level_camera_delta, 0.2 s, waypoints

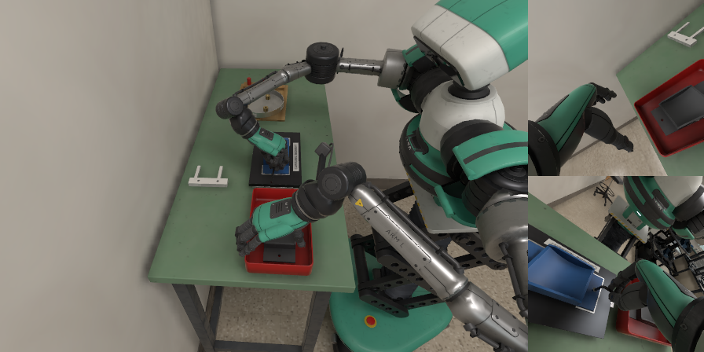R 20 618 664, 6 100 -4, 98 -6 -18, 0, tips 15 39 124, 23 53 126, 6 54 125, -10 43 56, -22 42 51. L 8 527 344, 0 100 0, 100 0 -8, 96, tips 15 10 124, 21 -102 125, 4 -104 125, -12 -104 121, -28 -102 104. Base. Camera 695, -1 71 71, 100 2 0

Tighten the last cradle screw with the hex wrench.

R500501500500504500500t502516494i498492497m500492496r500500499l500500501 Lt500501500i500499500m500501500r500500500l500498500 B500500500
